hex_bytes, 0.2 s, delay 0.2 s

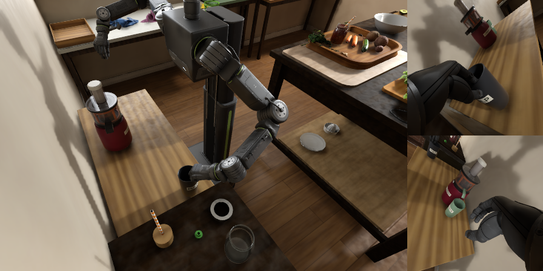R -523 575 1126, -2 99 -14, -7 -15 -99, 24, tips 12 21 105, 20 58 105, 5 58 105, -8 33 56, -18 33 50. L -25 762 479, -26 96 8, 91 27 -31, 0, tips 12 -31 104, 19 -43 106, 4 -44 105, -8 -34 53, -18 -33 48. Base. Camera 887, 0 73 68, 100 0 0

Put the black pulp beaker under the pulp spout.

800800800800800800B238008008008008008008008008008008008008008008008007D0750800800800FFF8008008008008008008008008008018007F47FB8077F1800800800
